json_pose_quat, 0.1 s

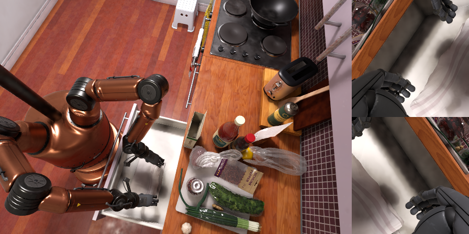R 522 190 786, 3 5 -100, 59 81 6, 47, tips 12 10 104, 18 69 105, 3 69 106, -10 69 102. L 387 297 786, 4 3 -100, -81 -58 -6, 46, tips 13 -10 104, 18 -68 105, 3 -69 105, -10 -69 102. Camera 549 261 1833, -29 24 -93, 52 85 6
{"right": {"position": [0.522, 0.190, 0.786], "rotation": [0.007, 0.310, 0.950, 0.030], "gripper": 0.047, "thumb": [0.012, 0.010, 0.104], "index": [0.018, 0.069, 0.105], "middle": [0.003, 0.069, 0.106], "ring": [-0.010, 0.069, 0.102]}, "left": {"position": [0.387, 0.297, 0.786], "rotation": [0.025, -0.889, 0.456, -0.012], "gripper": 0.046, "thumb": [0.013, -0.010, 0.104], "index": [0.018, -0.068, 0.105], "middle": [0.003, -0.069, 0.105], "ring": [-0.010, -0.069, 0.102]}}

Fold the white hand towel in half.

{"right": {"position": [0.522, 0.189, 0.792], "gripper": 0.046, "middle": [0.004, 0.069, 0.106]}, "left": {"position": [0.387, 0.297, 0.792], "rotation": [0.025, -0.889, 0.456, -0.011], "thumb": [0.012, -0.009, 0.104], "index": [0.018, -0.069, 0.105], "ring": [-0.011, -0.068, 0.102]}}
